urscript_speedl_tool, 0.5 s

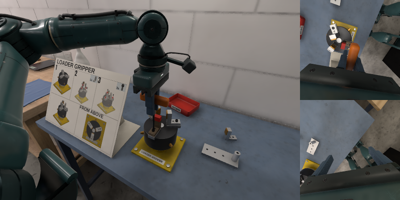R 328 252 77, 1 100 0, 31 0 -95, 110. L 7 248 333, 1 100 -1, -46 0 -89, 18. Base. Head 33 33. Camera 468, 0 55 84, 100 0 0

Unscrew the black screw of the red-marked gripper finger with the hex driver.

speedl(in_tool([0.000, 0.000, 0.000, 0.00, 0.00, 0.00]), a=5) # right
rq_move(0) # right
speedl(in_tool([0.003, 0.005, 0.000, 0.01, 0.00, -2.22]), a=5) # left
rq_move(254) # left
set_base([0.000, 0.000, 0.000])
set_head([0.00, 0.00])
